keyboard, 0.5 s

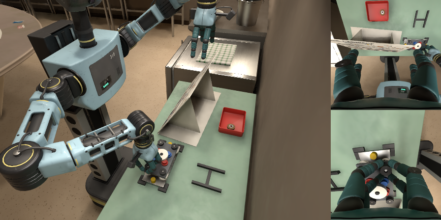R -96 666 438, 0 100 0, -89 0 45, 8, tips 19 -12 131, 19 12 131, -19 12 131, -19 -12 131. L 120 328 702, 0 100 0, -37 0 -93, 112, tips 19 66 131, 19 -66 131, -19 -66 131, -19 66 131. Base. Camera 729, -3 67 75, 100 5 0

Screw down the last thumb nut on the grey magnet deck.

R> e43 x8 thumb 0 7 0 index 0 -8 0 middle 0 -8 -1 ring 0 7 0
